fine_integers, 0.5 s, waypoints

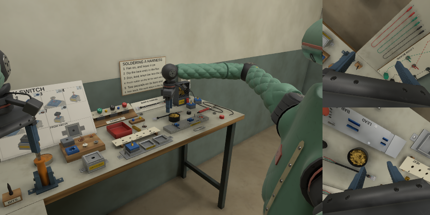R 627 -485 102, 0 1 -100, -7 100 1, 58. L 753 311 262, 0 0 -100, 0 100 0, 110. Base. Camera 324 563 535, 30 -88 -37, -95 -31 -1
62707,-48500,10165,-1119,31362,84,5789,75334,31126,26238,6,-31402,-36,11000,0,0,0

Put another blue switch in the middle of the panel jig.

59847,-60849,10349,3822,31223,61,5789,75330,31130,26251,7,-31397,-21,11000,-2,-6,0
